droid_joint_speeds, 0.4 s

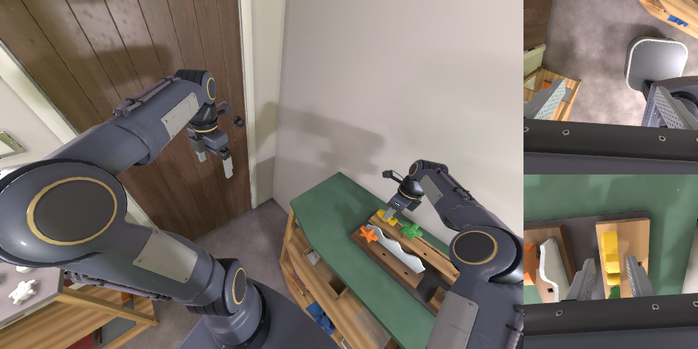R joints -13 63 -4 44 -17 77 -58, 650 -112 98, 0 0 -100, 96 -29 0, 38. L joints 31 -14 7 93 -17 93 -26, 270 412 334, 0 0 -100, 0 -100 0, 110. Torso joints 530. Base. Camera 38 51 687, 57 44 -70, 61 -79 0

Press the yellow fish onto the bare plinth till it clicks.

[0.03, 0.07, 0.00, 0.06, -0.01, -0.13, 0.01, 0.66, 0.00, 0.00, 0.00, 0.00, 0.00, 0.00, 0.00, 0.00, 0.000, 0.000, 0.000, 0.000]
